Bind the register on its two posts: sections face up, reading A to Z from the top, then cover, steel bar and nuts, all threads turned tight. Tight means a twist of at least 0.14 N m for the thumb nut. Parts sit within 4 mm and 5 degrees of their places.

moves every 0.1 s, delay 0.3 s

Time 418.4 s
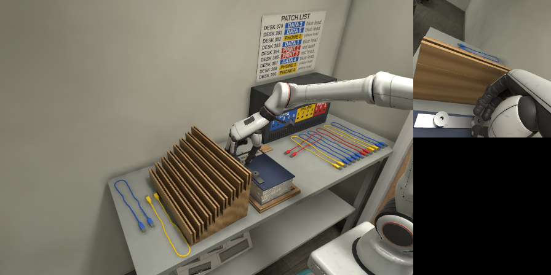C532 R532646442499600499400499500017t520547676i533585677m509585677r486561579l469559573e630556373

R500499498501523500500t503509498i500496499
R500499498502521500500
R500500499502520500500m500497499
R500499499501520500500
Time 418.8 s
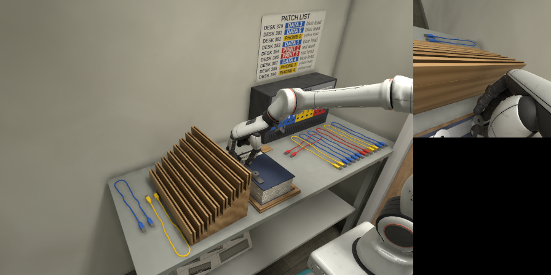C532 R532646442499600499407499538017t521547676i533586677m509585677r486561579l469559573e636555365

R500499499501520500500
R500500499501521500500
R500499499501522500500
R500499499501522500500
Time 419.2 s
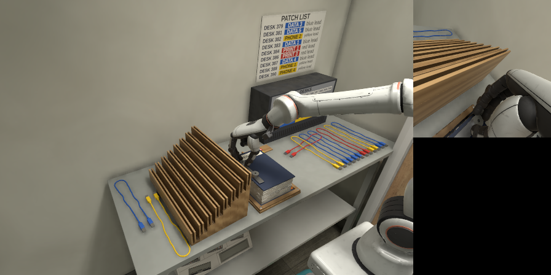C532 R532646442499600501423499564017t521548676i534586677m509586677r486561579l469559573e640555362

R500500500501522500500
R500500500500523500500
R500499500500531499500
R500499500501540499500
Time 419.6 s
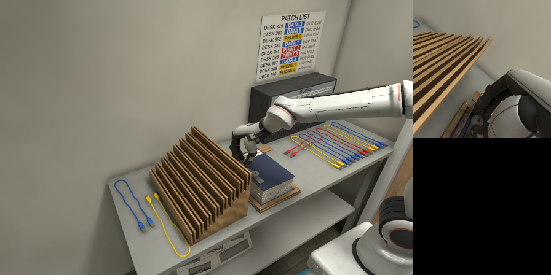C532 R532646442499600501448498585017t521548676i534586677m509586677r486561579l469559573e640555362

R500500500501544499500
R500500501500546499500
R501500501500547499500
R501500501500549499500t502510497i499496499
